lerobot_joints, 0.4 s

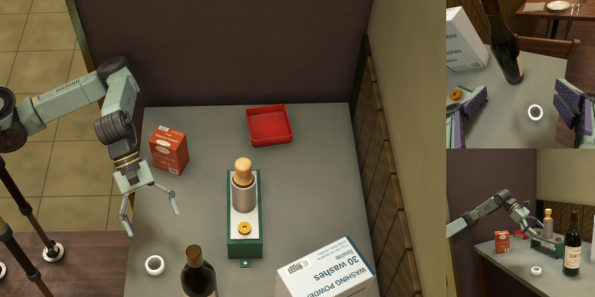R joints -7 100 61 104 91 69 -14, 568 -495 220, 14 -75 -65, -99 -8 -12, 105. Torso joints 603. Base. Camera 566 -1225 1442, 15 58 -80, 95 -30 -4
{"j1.pos": -6.7, "j2.pos": 100.4, "j3.pos": 61.4, "j4.pos": 103.7, "j5.pos": 91.0, "j6.pos": 68.6, "j7.pos": -14.2, "grip.pos": 87, "t1.pos": 602.8, "forward.pos": 0.0, "left.pos": 0.0, "turn_left.pos": 0.0}

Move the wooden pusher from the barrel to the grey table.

{"j1.pos": -7.6, "j2.pos": 106.4, "j3.pos": 63.0, "j4.pos": 98.7, "j5.pos": 96.9, "j6.pos": 70.8, "j7.pos": -28.7, "grip.pos": 87, "t1.pos": 602.8, "forward.pos": 0.0, "left.pos": 0.0, "turn_left.pos": 0.0}
